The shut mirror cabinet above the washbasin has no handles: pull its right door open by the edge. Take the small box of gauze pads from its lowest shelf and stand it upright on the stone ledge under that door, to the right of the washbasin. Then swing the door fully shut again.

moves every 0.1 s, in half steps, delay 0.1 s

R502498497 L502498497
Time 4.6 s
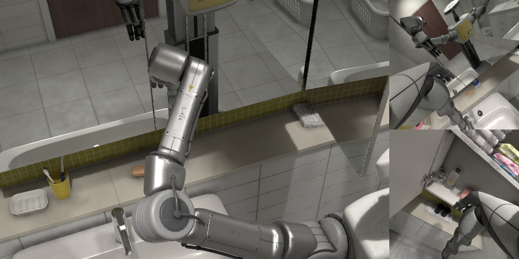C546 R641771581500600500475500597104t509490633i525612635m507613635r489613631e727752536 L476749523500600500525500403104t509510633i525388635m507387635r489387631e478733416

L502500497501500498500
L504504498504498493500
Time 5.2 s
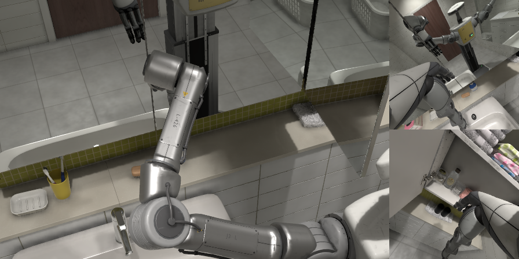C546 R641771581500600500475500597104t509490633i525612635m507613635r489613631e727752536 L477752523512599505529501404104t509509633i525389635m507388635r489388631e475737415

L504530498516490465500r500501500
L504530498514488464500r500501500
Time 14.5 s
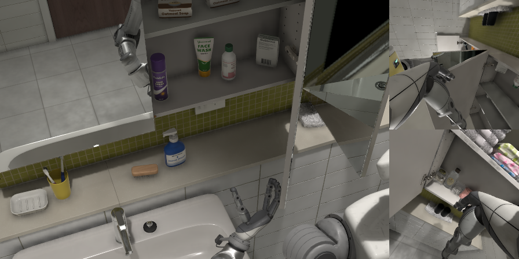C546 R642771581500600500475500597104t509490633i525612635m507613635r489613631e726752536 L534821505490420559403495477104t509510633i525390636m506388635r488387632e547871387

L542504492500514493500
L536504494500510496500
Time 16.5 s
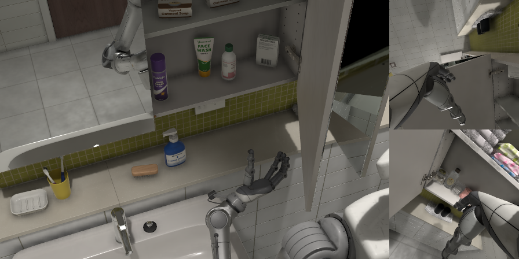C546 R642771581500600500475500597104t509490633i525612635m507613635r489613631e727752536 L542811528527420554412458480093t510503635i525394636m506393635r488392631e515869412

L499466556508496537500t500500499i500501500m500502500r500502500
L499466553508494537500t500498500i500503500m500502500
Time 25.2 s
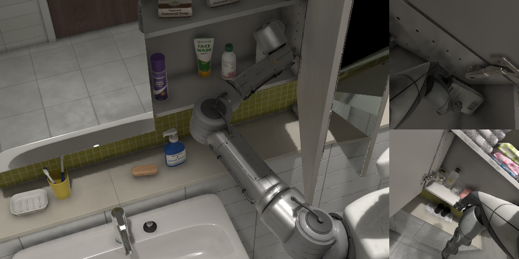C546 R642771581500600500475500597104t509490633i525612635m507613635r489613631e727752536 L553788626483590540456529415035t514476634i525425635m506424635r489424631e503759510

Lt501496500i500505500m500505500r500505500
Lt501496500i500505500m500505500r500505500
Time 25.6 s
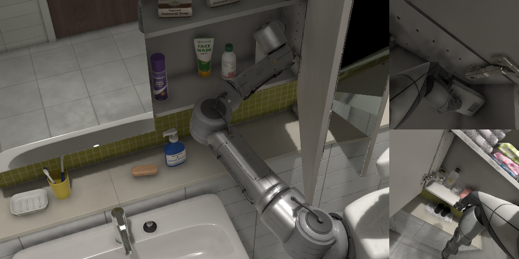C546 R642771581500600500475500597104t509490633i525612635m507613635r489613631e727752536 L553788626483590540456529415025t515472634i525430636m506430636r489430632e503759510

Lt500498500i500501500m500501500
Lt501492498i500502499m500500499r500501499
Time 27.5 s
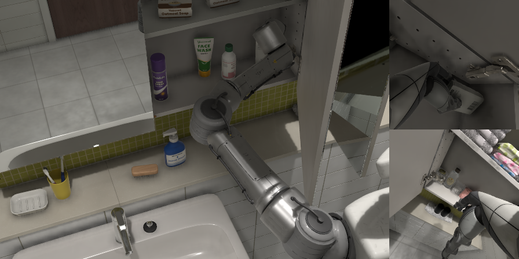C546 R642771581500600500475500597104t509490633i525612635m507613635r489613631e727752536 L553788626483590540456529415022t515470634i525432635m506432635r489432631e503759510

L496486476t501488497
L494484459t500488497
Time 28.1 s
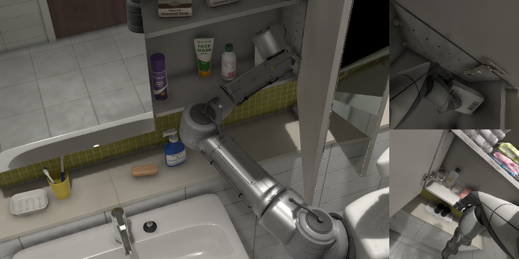C546 R642771581500600500475500597104t509490633i525612635m507613635r489613631e727752536 L551785615483590540456529415022t515470634i525432635m506432635r489432631e495757503

L486498415t500488497e457490451
L487498413t500488497e458492449
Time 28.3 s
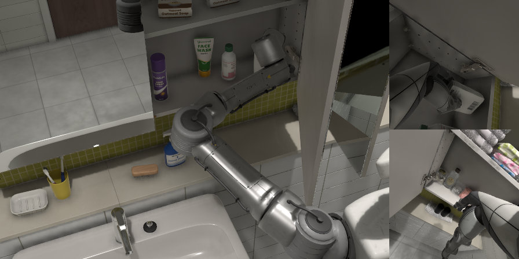C546 R642771581500600500475500597104t509490633i525612635m507613635r489613631e727752536 L550785606483590540456530415022t515470634i525432635m506432635r489432631e489757498

L487500413t500488497e461494449
L487500413t500488497
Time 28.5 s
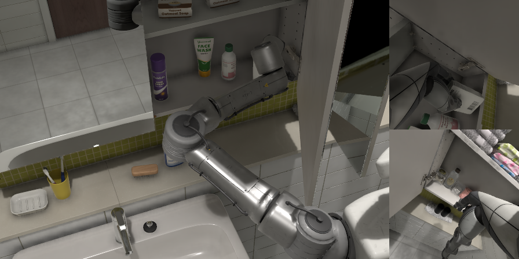C546 R642771581500600500475500597104t509490633i525612635m507613635r489613631e727752536 L549784598483590541456530415022t515470634i525432635m506432635r489432631e485756492

L487500425t500488497
L492500444t500488497
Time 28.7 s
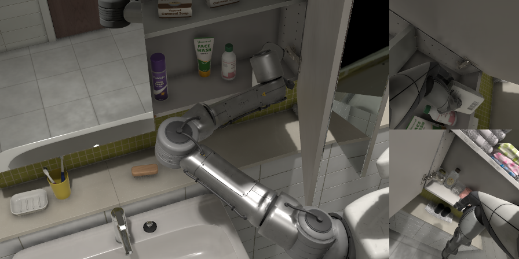C546 R642771581500600500475500597104t509490633i525612635m507613635r489613631e727752536 L547784589483590541456530415022t515470634i525432635m506432635r489432631e480755486

L496500467t500488497
L499500486t500488497
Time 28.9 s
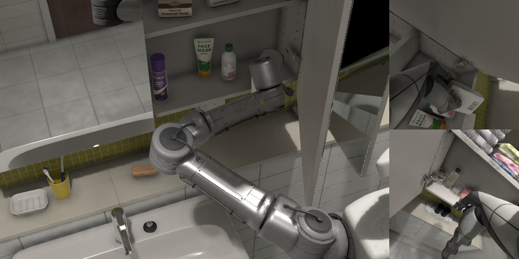C546 R642771580500600500475500597104t509490633i525612635m507613635r489613631e727752536 L546784583483590540456530415022t515470634i525432635m506432635r489432631e478755481

Lt500488497
Lt500488497r500502499
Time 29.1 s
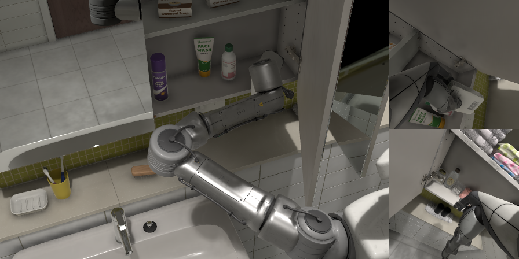C546 R642771581500600500475500597104t509490633i525612635m507613635r489613631e727752536 L546785581483590540456529415022t515470634i525432635m506432635r489432631e477755480

Lt500488497
Lt500488497
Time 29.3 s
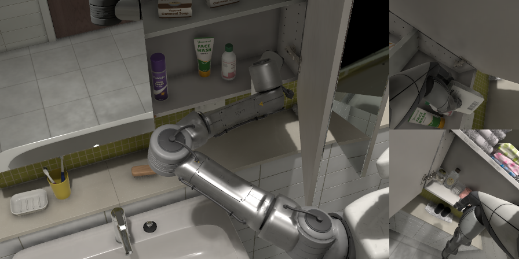C546 R642771581500600500475500597104t509490633i525612635m507613635r489613631e727752536 L546785582483590540456529415022t515470634i525432635m506432635r489432631e477755480

Lt500488497r500501500
Lt500488497
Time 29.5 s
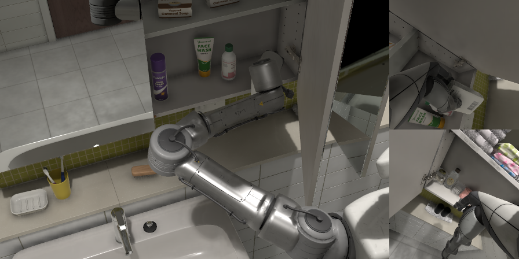C546 R642771581500600500475500597104t509490633i525612635m507613635r489613631e727752536 L546785581483590540456529415022t515470634i525432635m506432635r489432631e477755480

Lt500488497
L502498497t500488497
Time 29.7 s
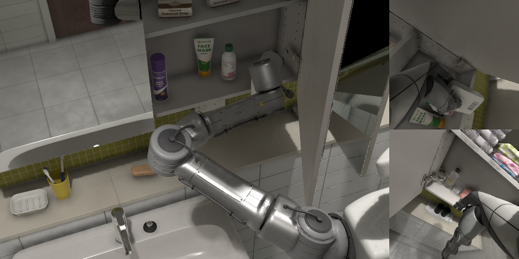C546 R642771581500600500475500597104t509490633i525612635m507613635r489613631e727752536 L546785581483590540456529415022t515470634i525432635m506432635r489432631e477755480

Lt500488497
Lt500488497
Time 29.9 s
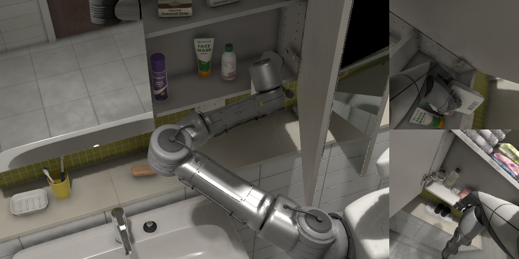C546 R642771581500600500475500597104t509490633i525612635m507613635r489613631e727752536 L546785581483590540456529415022t515470634i525432635m506432635r489432631e477755480

L499500497t500488497
L498512496500498500500t500488497
L496530495t500488497
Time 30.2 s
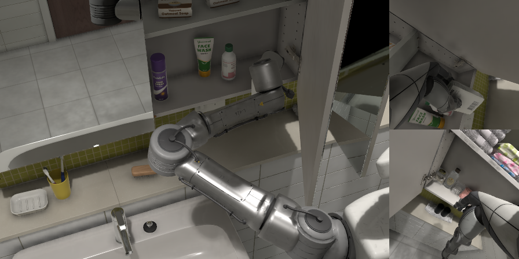C546 R642771581500600500475500597104t509490633i525612635m507613635r489613631e727752536 L546785581483590540456529415022t515470634i525432635m506432635r489432631e477755480

L495558492499496502500t500488497
L493584491499494502500t500488497
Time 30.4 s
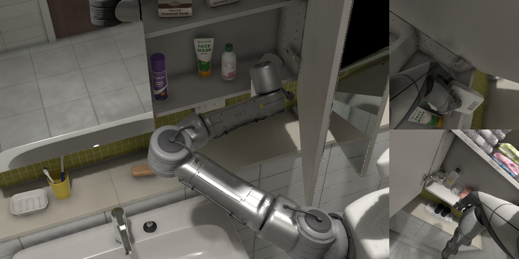C546 R642771581500600500475500597104t509490633i525612635m507613635r489613631e727752536 L546788581482590539457529415022t515470634i525432635m506432635r489432631e477757481

L492602490497492501500t500488497e494558510
L490610489497490501500t500488497e496562511
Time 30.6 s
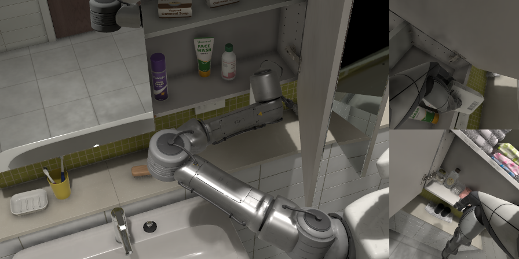C546 R642771581500600500475500597104t509490633i525612635m507613635r489613631e727752536 L545796580481590539458528414022t515470634i525432635m506432635r489432631e476762481

L488614488497490501500t500488497e495568509
L489614491497490501500t500488497e498574511
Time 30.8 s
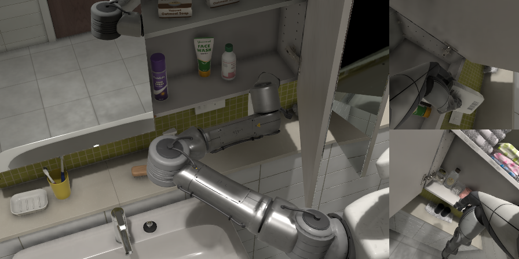C546 R642771581500600500475500597104t509490633i525612635m507613635r489613631e727752536 L544808580479591537461527412022t515470634i525432635m506432635r489432631e475768482

L484610504497490501500t500488497e503576514
Re496500502 L479602520497490501500t500488497e509570517
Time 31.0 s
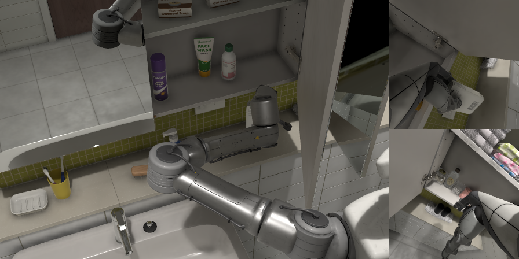C546 R642771581500600500475500597104t509490633i525612635m507613635r489613631e727752536 L543820579478591535465526410022t515470634i525432635m506432635r489432631e475775483

L475598538497490501500t500488497e518566525
L470592554497490501500t500488497e524558531
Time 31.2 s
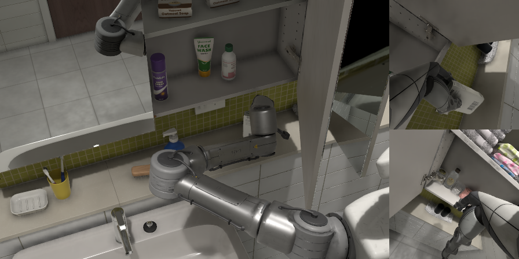C546 R642771581500600500475500597104t509490633i525612635m507613635r489613631e727751536 L541831581477591533468525409022t515470634i525432635m506432635r489432631e476782484

L465586563497490501500t500488497e525552529
L464582564497490501500t500488497e530554532
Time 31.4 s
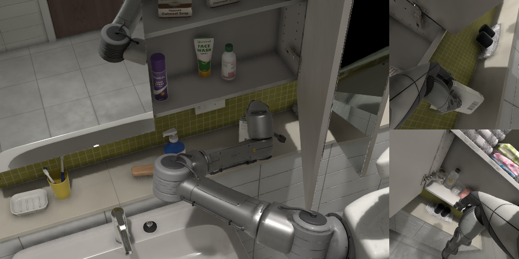C546 R642771581500600500475500597104t509490633i525612635m507613635r489613631e727751536 L538841586475592531471524407022t515470634i525432635m506432635r489432631e478788487

L467580559500490500500t500488497e533554531
L473576549500492500500t500488497
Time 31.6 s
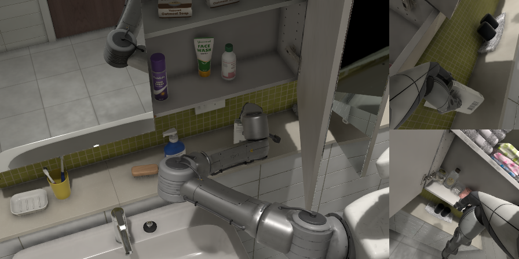C546 R642771581500600500475500597104t509490633i525612635m507613635r489613631e727751536 L534850593474592529475522406022t515470634i525432635m506432635r489432631e480794490

L481568535500494500500t500489497
L488556521t500489497
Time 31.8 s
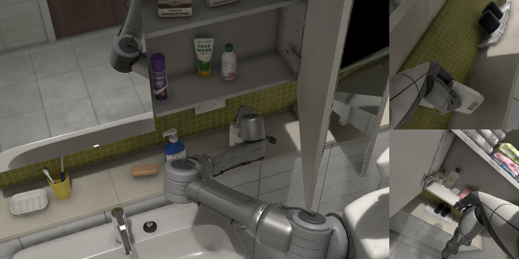C546 R642771581500600500475500597104t509490633i525612635m507613635r489613631e727751536 L531859599473592527478521405022t515470634i525432635m506432635r489432631e484799493

L494544510t500488497
L498530503t500488498
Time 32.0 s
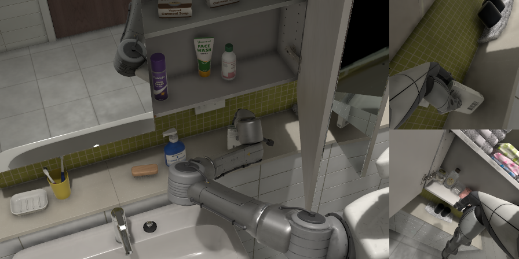C546 R642771581500600500475500597104t509490633i525612635m507613635r489613631e727751536 L529865601473592526479521405022t515471634i525432635m506432635r489432631e486804494

L498518499t500488498
L501508498t500491498i500505499m500502499
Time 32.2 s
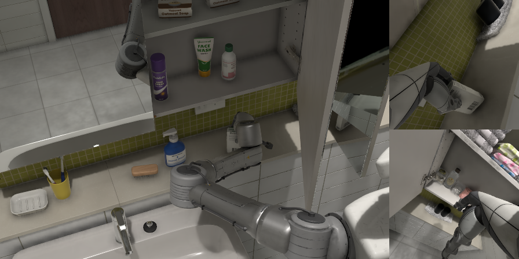C546 R642771581500600500475500597104t509490633i525612635m507613635r489613631e727751536 L529869602473592527479521405022t515470634i525432635m506432635r489432631e487807494

Lt500497499i500502500m500501500r500501500
Lt500500499i500499500m500499500r500499500
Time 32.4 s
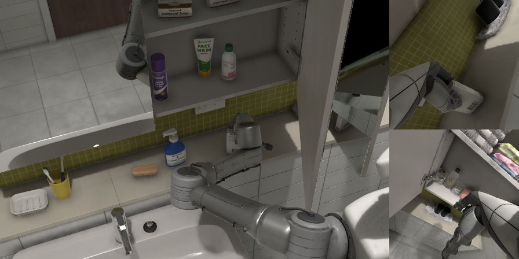C546 R642771581500600500475500597104t509490633i525612635m507613635r489613631e727751536 L529870602473592527479522405022t515470634i525432635m506432635r489432631e487807494

Lt500501500
Lt500501500m500499500r500499500
